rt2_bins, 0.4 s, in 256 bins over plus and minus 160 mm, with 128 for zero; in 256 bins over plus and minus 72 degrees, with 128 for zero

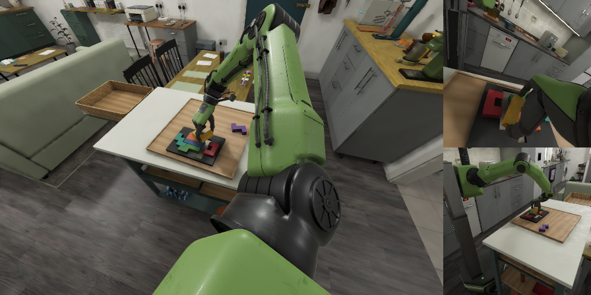R 427 -386 86, -7 7 -99, 10 99 6, 43, tips 15 7 124, 15 87 125, 6 45 63, -10 43 55. Base. Head -53 52. Camera 95 -61 571, 37 -50 -78, -80 -60 0

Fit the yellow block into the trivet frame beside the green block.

0 115 166 118 128 127 160 179 128 128 128 128 128 128 128 128 128 128 128 128 128 128 128 128 128
